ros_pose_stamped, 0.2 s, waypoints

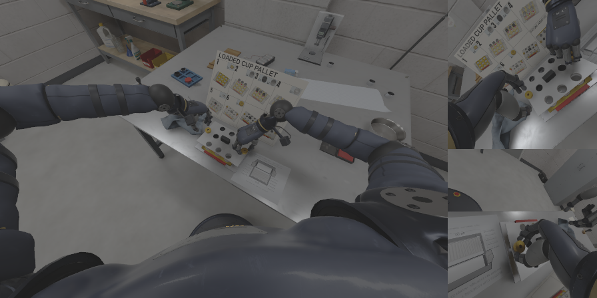R 422 -164 802, 1 0 -100, -1 100 0, 25, tips 15 27 125, 24 67 126, 6 66 125, -10 40 66, -21 39 60. L 526 -1 879, 0 0 -100, -56 83 0, 37, tips 15 -21 124, 24 -73 126, 6 -73 125, -10 -40 66, -21 -39 60. Base. Camera 117 -13 1356, 51 -10 -86, -19 -98 0
right_pose: {position: {x: 0.4215, y: -0.1645, z: 0.8022}, orientation: {x: -0.004, y: 1.000, z: 0.000, w: 0.005}}
right_gripper: {position: 0.0253}
right_thumb: {thumb_x: 0.0155, thumb_y: 0.0266, thumb_z: 0.1247}
right_index: {index_x: 0.0243, index_y: 0.0674, index_z: 0.1255}
right_middle: {middle_x: 0.0058, middle_y: 0.0664, middle_z: 0.1253}
right_ring: {ring_x: -0.0099, ring_y: 0.0398, ring_z: 0.0658}
right_little: {little_x: -0.0210, little_y: 0.0388, little_z: 0.0596}
left_pose: {position: {x: 0.5255, y: -0.0009, z: 0.8792}, orientation: {x: -0.291, y: 0.957, z: -0.002, w: 0.002}}
left_gripper: {position: 0.0370}
left_thumb: {thumb_x: 0.0154, thumb_y: -0.0211, thumb_z: 0.1241}
left_index: {index_x: 0.0237, index_y: -0.0730, index_z: 0.1255}
left_middle: {middle_x: 0.0063, middle_y: -0.0731, middle_z: 0.1249}
left_ring: {ring_x: -0.0100, ring_y: -0.0398, ring_z: 0.0659}
left_little: {little_x: -0.0215, little_y: -0.0388, little_z: 0.0600}
base: {forward: 0.0000, left: 0.0000, turn_left: 0.000}

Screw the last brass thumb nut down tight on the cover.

right_pose: {position: {x: 0.4207, y: -0.1637, z: 0.8025}, orientation: {x: -0.139, y: 0.990, z: 0.000, w: 0.003}}
right_gripper: {position: 0.0097}
right_thumb: {thumb_x: 0.0154, thumb_y: 0.0340, thumb_z: 0.1227}
right_index: {index_x: 0.0237, index_y: 0.0641, index_z: 0.1250}
right_middle: {middle_x: 0.0058, middle_y: 0.0642, middle_z: 0.1247}
right_ring: {ring_x: -0.0100, ring_y: 0.0398, ring_z: 0.0651}
right_little: {little_x: -0.0209, little_y: 0.0389, little_z: 0.0589}
left_pose: {position: {x: 0.5255, y: -0.0007, z: 0.8791}, orientation: {x: -0.291, y: 0.957, z: -0.002, w: 0.001}}
left_gripper: {position: 0.0368}
left_thumb: {thumb_x: 0.0152, thumb_y: -0.0212, thumb_z: 0.1242}
left_index: {index_x: 0.0237, index_y: -0.0734, index_z: 0.1255}
left_middle: {middle_x: 0.0056, middle_y: -0.0732, middle_z: 0.1248}
left_ring: {ring_x: -0.0100, ring_y: -0.0395, ring_z: 0.0654}
left_little: {little_x: -0.0213, little_y: -0.0387, little_z: 0.0600}
base: {forward: 0.0003, left: 0.0000, turn_left: 0.000}
